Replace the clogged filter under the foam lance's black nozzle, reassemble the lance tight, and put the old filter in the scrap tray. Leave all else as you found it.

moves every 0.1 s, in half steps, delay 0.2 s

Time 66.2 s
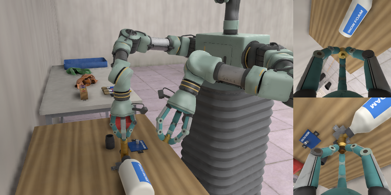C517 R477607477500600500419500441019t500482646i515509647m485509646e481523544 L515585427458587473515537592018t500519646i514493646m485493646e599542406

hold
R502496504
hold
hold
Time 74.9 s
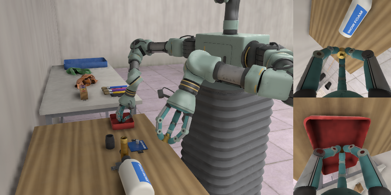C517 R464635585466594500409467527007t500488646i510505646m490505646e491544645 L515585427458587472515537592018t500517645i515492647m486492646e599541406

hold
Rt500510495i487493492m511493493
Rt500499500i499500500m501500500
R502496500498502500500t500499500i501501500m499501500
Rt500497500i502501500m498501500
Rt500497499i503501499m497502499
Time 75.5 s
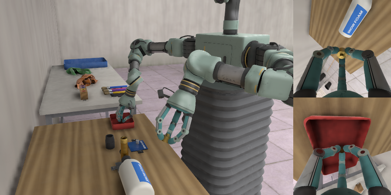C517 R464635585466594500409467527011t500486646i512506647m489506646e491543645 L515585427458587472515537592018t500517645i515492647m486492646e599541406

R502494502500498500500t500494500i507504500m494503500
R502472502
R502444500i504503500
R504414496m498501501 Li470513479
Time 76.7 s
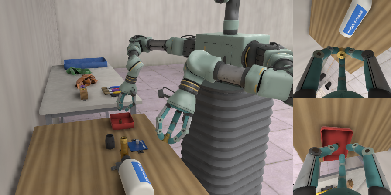C517 R470615570474596498404474511025t500479646i518510647m482510646e486536639 L515585427458587472515537592018t500516645i515491647m486491646e599542407

R556502365509456480500
R556504365509456478500 Lt500482491
R554504367507458478500
R547506379507458478500
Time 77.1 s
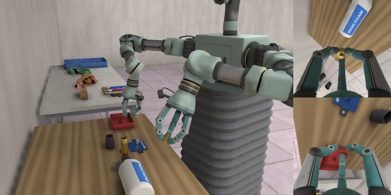C517 R479616545487599498403487482025t500479646i518510647m482510646e474534615 L515585427458587472515537592018t500516645i515491647m486491646e599542406

R541508397507460480500
R534520415504468484500
R528534433502478490500
R521544455
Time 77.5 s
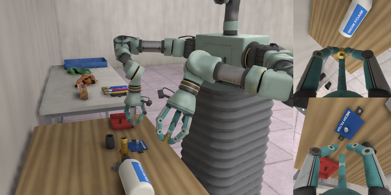C517 R486618529498600500407498462025t500479646i518510647m482510646e470535593 L515585427458587472515537592018t500516646i515491647m486491646e599542406

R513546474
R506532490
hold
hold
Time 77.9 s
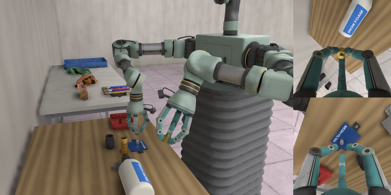C517 R488625523500600500409500458025t500479646i518510647m482510646e469540585 L515585427458587472515537592018t500516646i515491647m486491646e599542406

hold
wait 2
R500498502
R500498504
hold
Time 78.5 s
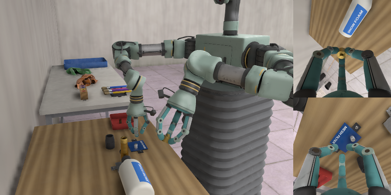C517 R488626523500600500409500458025t500479646i518510647m482510646e469540585 L515585427458587472515537592018t500516646i515491647m486491646e599542406

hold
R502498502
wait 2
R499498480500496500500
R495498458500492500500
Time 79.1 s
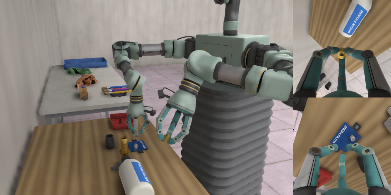C517 R488626523500600500409500458025t500479646i518510647m482510646e469540585 L515585427458587472515537592018t500516646i515491647m486491646e599542406

R494498444500490500500 Lt501483491i470514478
R493496448500490500500
R497496466
hold
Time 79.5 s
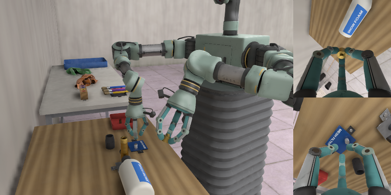C517 R487626515500600500411500454025t500479646i518510647m482510646e470540578 L515585427458587472515537592018t500517646i515491646m486491646e599542406

hold
hold
hold
R500498502
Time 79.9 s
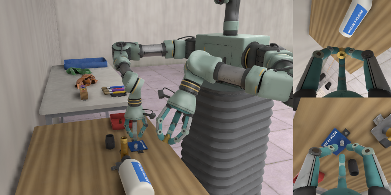C517 R487626513500600500412500452025t500479646i518510647m482510646e470540576 L515585427458587472515537592018t500517646i515491646m486491646e599542406

hold
hold
R502522502
R502544502
R502556504
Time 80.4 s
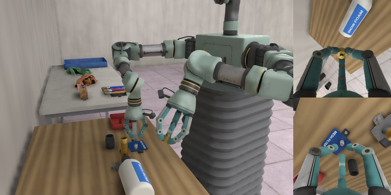C517 R487626513500600500412500452025t500479646i518510647m482510646e470541576 L515585427458587472515537592018t500517646i515491646m486491646e599542406

R500548502
R500530502
hold
hold
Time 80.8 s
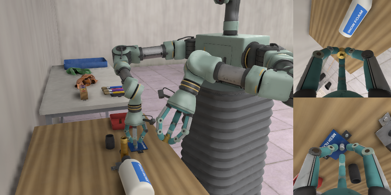C517 R486634513500600500412500452025t500479646i518510647m482510646e471546575 L515585427458587472515537592018t500517646i515491646m486491646e599542406

Lt501483492
hold
hold
Rt500504500i496498500m504498500
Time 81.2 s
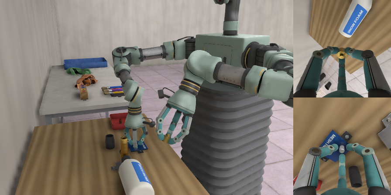C517 R487636513500600500412500452025t500479646i518510647m482510646e471547575 L515585427458587472515537592018t500517646i515491646m486491646e599542406

hold
Rt500504500i496498500
Rt500504500i496497500m504498500
Rt500504500i496497500m504498500
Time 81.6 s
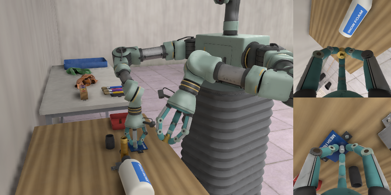C517 R487636513500600500412500452018t500483646i515509647m485509646e471547575 L515585427458587472515537592018t500517646i515491646m486491646e599542406

Rt500504500i496497500m504498500
Rt500504500i495498500m504497500
Rt500503498i494497497m505497497
Rt500512493i484491489m515491490
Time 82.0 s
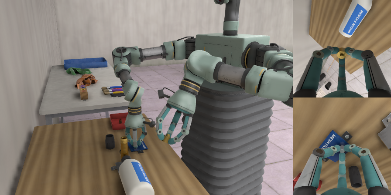C517 R487636513500600500412500452011t500486647i512507647m488507647e471547575 L515585427458587472515537592018t500517646i515491646m486491646e599542406

Rt500520488i475485480m525486481
R502488502t500522487i473485479m527485479
R502466502t500521487
R502438502i474485480
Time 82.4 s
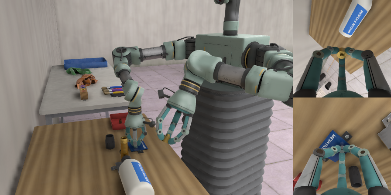C517 R487636513500600500412500452007t500488646i510505646m490506646e471547575 L515585427458587472515537592018t500517646i515491646m486491646e599542406

R502410502
R500390500
R500376496
R496374482
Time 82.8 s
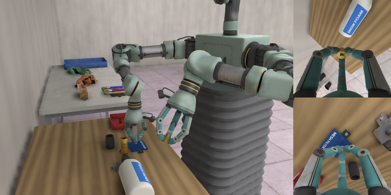C517 R487626513500600500412500452007t500489645i510506646m490506646e470538577 L515585427458587472515537592018t500517646i515491646m486491646e599542406

R491378466
R484392440500496500500
R478414415500490500500
R475440395500486500500
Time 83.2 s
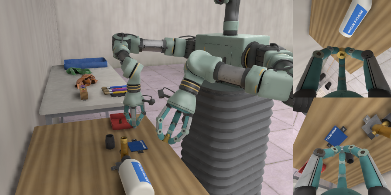C517 R485603508500600500412500452007t500489645i510506646m490506646e471525575 L515585427458587472515537592018t500517646i515491646m486491646e599542406

R471464385500484500500
R473482389500486500500
R475494399500486500500
R480510421500490500500
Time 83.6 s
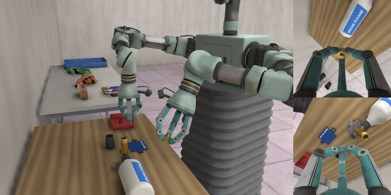C517 R481596492500600500416500446007t500489645i510506646m490506646e476521559 L515585427458587472515537592018t500517646i515491646m486491646e599542406

R486526444
R491538468
R496540486
R498532498
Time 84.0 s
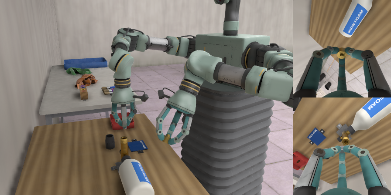C517 R477598478501600501419501441007t500489645i510506646m490506646e480525547 L515585427458587473515536592018t500517646i515491646m486491646e599542406

R500516502498500502500
hold
R502498504t500520488i475484480
hold
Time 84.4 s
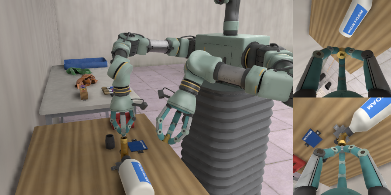C517 R477603477500600500419500441007t500489645i510506646m490506646e480528546 L515585427458587472515537592018t500517646i515491646m486491646e599542406

hold
hold
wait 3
Lt501484492i469513478m529513480
hold
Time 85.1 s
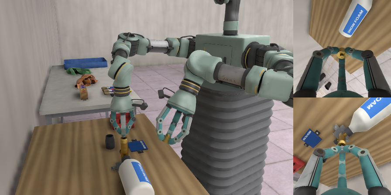C517 R477603477500600500419500441007t500489645i510506646m490506646e480527546 L515585427458587473515537592018t500517646i515491646m486491646e599542406

hold
R502498506
R502500506
R502504506
R502506504
R502508504
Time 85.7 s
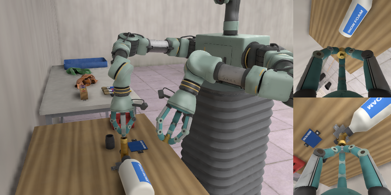C517 R477603477500600500419500441007t500489645i510506646m490506646e480528546 L515585427458587473515537592018t500517646i515491646m486491646e599542406

R502508504
R502510504
R502510504
R500512504
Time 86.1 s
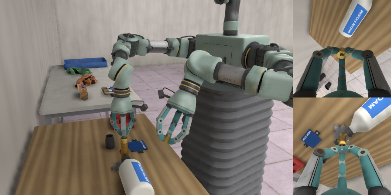C517 R477605477500600500419500441007t500489645i510506646m490506646e480529546 L515585427458587473515537592018t500517646i515491646m486491646e599542406

R500514504
R500514504
R502516504
R502514504
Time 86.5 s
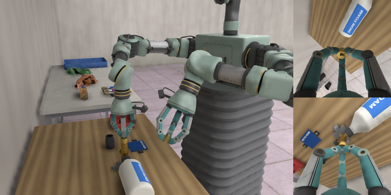C517 R477607477500600500419500441007t500489645i510506646m490506645e479530546 L515585427458587472515537592018t500517646i514491646m486491646e599542406

hold
R502512504
hold
hold
R502508504t500510495i486491492m514492492
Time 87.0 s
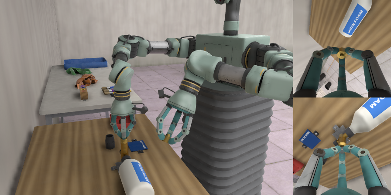C517 R477607477500600500419499441008t500488645i510506646m489506646e480530546 L515585427458587472515537592018t500517646i514491646m486491646e599542406

R502506504t500500501i499500500m501500500
R502502504t500498500i501501500m499501500 Lt501484492i470515478m529512480
R502500504t500497500i502501500m498501500
Rt500497499i503502500m497502500
R502496504t500492499i509505500m493504500
R502478506t500484501i518511501m483510501
R500456506t500481501i525514500m478513500 L500496508
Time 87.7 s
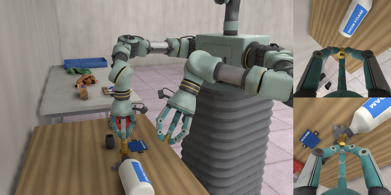C517 R477607477500600500419500441016t500483645i513507645m486508645e480530546 L515585427458587473515536592018t500517646i515491646m486491646e599542406

R498438514i515509501m486508501 L485500526504500494500
R491436526500502500500i506503500 L467502549506500488500
R477452551500510500500t500497500 L444506574512500482500
R462472577500518500500m501500500 L427510592515500478500
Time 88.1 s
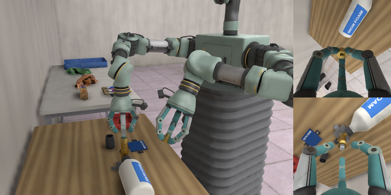C517 R477600478500600500419500441057t500465646i533519646m468518646e479525548 L514585429459587474516535592018t500517646i515491646m486491646e595541407

R449488603500526498500 L419512604517500474500
R443496618500528498500 L415512610517500472500
R438504626500532500500 L417510610517500472500e370500582
R441516624500534500500e473520609 L419512610517500474500e373506591
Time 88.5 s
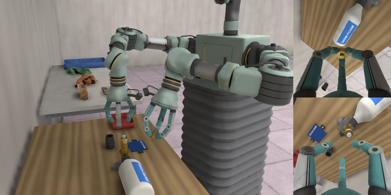C517 R469596493500600500412500452058t500463647i532518646m468519647e474522562 L500588446473595482520523595018t500517646i515491646m486491646e574539416

R447538613500530500500 L419512608519500475500e381508601
R457562595500522500500 L421514606519500475500
R470580567502512500500 L427514594519500475500
R483586542502506500500 L438516580517500476500
